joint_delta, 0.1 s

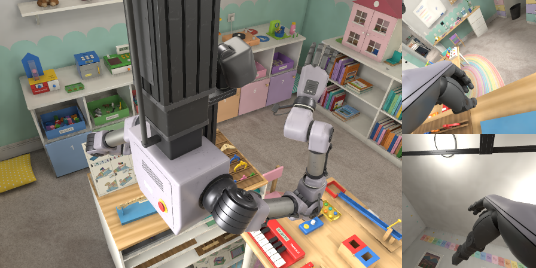R joints 57 6 132 -152 57 -170, 462 -77 910, 87 49 4, -3 -3 100, 96, tips 15 -12 123, 26 105 124, 5 106 125, -16 106 122, -40 102 103. L joints -41 48 132 70 -64 -69, 189 280 159, 0 -1 -100, -4 100 -1, 20, tips 15 -29 124, 22 -64 125, 5 -64 125, -11 -40 66, -27 -37 59. Torso joints 633. Base. Camera -380 -609 1388, 47 61 -64, 80 -60 2

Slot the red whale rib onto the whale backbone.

R499499503498503501500t500500500i500500500r500500500 L495505501501505501499t500500500i500500500m500500500r500500500l500500500 B512490509
